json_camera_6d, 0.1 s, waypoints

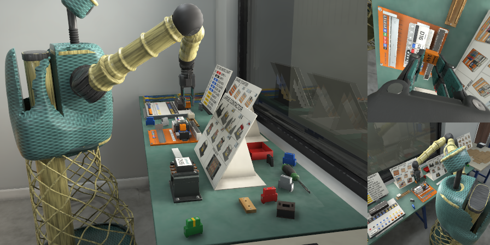R 22 -107 1827, 3 96 28, 99 -7 13, 28. Base. Camera 565, -3 -96 -27
{"arm": {"position": [0.022, -0.107, 1.827], "rotation": [-0.139, -0.271, 0.952, 0.990, -0.066, 0.126], "gripper": 0.028}, "base": [0.000, 0.000, 0.000]}

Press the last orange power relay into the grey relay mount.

{"arm": {"position": [0.012, -0.086, 1.755], "rotation": [-0.140, -0.266, 0.954, 0.989, -0.072, 0.126], "gripper": 0.018}, "base": [0.000, 0.000, 0.000]}
